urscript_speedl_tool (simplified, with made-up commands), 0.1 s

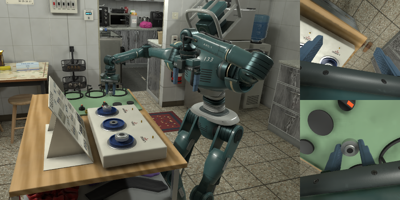R -231 562 1612, 1 100 1, -98 0 18, 34. L 166 335 1103, 0 100 0, 62 0 -79, 110. Base. Camera 632, 1 35 94, 100 -4 0

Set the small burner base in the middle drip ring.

right: speedl(in_tool([0.237, -0.120, -0.065, 0.00, 0.00, 0.00]), a=5)
right: rq_move(194)
left: speedl(in_tool([0.000, 0.000, 0.000, 0.00, 0.00, 0.00]), a=5)
left: rq_move(0)
set_base([0.000, 0.000, 0.00])
